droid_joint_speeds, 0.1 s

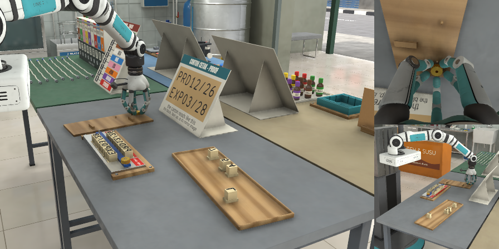R joints -45 74 53 0 53 -8, 550 499 27, 0 -1 -100, 59 80 -1, 33, tips 0 -25 147, 23 -8 146, 14 20 146, -14 20 147, -23 -7 146. Torso joints 766. Base. Camera 197 -1053 530, 33 88 -34, 94 -34 0

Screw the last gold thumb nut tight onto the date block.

[0.00, 0.02, -0.03, 0.00, 0.01, 0.00, 0.79, 0.000, 0.000, 0.000, 0.000, 0.000, 0.000, 0.000, 0.000, 0.000, 0.000, 0.000, 0.000, 0.000, 0.000, 0.000, 0.000, 0.000, 0.000, 0.00]
